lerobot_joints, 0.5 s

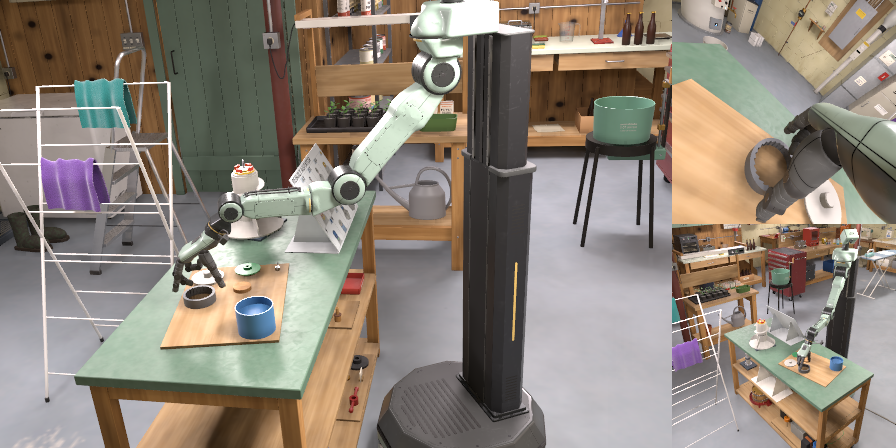R joints 7 37 56 -7 -56 12, 816 -88 65, 0 0 -100, 96 -29 0, 97, tips 20 -13 148, 27 124 149, 6 83 141, -13 48 80. Torso joints 704. Base. Camera 888 1737 982, -25 -89 -39, -95 30 -7
{"j1.pos": 6.6, "j2.pos": 37.0, "j3.pos": 55.6, "j4.pos": -7.2, "j5.pos": -56.2, "j6.pos": 12.0, "grip.pos": 84, "thumb_x.pos": 19.8, "thumb_y.pos": -12.8, "thumb_z.pos": 147.6, "index_x.pos": 27.4, "index_y.pos": 124.3, "index_z.pos": 149.4, "middle_x.pos": 5.8, "middle_y.pos": 82.7, "middle_z.pos": 141.5, "ring_x.pos": -13.1, "ring_y.pos": 48.5, "ring_z.pos": 79.5, "t1.pos": 703.9, "forward.pos": 0.0, "left.pos": 0.0, "turn_left.pos": 0.0}

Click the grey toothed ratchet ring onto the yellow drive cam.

{"j1.pos": 6.6, "j2.pos": 37.0, "j3.pos": 55.6, "j4.pos": -7.2, "j5.pos": -56.3, "j6.pos": 12.0, "grip.pos": 100, "thumb_x.pos": 20.0, "thumb_y.pos": -12.8, "thumb_z.pos": 148.0, "index_x.pos": 31.2, "index_y.pos": 124.9, "index_z.pos": 148.9, "middle_x.pos": 8.2, "middle_y.pos": 125.9, "middle_z.pos": 149.6, "ring_x.pos": -13.2, "ring_y.pos": 48.8, "ring_z.pos": 79.1, "t1.pos": 703.9, "forward.pos": 0.1, "left.pos": 0.0, "turn_left.pos": 0.0}
